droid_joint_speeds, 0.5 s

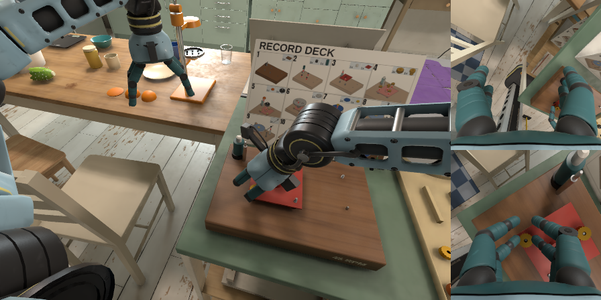R joints 121 7 -117 102 -69 40 -75, 411 119 90, 14 40 -91, 95 -32 0, 17, tips 19 -16 131, 19 16 131, -19 17 131, -19 -17 131. L joints 126 65 -108 90 -75 105 -20, 468 379 214, -1 1 -100, 71 -70 -1, 112, tips 19 66 131, 19 -66 131, -19 -66 131, -19 66 131. Torso joints 651. Base. Camera 126 38 492, 62 31 -72, 45 -89 0

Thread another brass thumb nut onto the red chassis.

[0.44, -0.64, -0.13, -0.20, 0.09, 0.41, 2.28, 0.85, 0.000, 0.000, 0.000, 0.000, 0.000, 0.000, 0.000, 0.000, 0.000, 0.000, 0.000, -0.002, 0.00, -0.01, 0.00, -0.01, 0.00, 0.00, 0.00, 0.00, 0.000, 0.000, 0.000, 0.000, 0.000, 0.000, 0.000, 0.000, 0.000, 0.000, 0.000, 0.000, -0.001, 0.000, 0.000, 0.000]
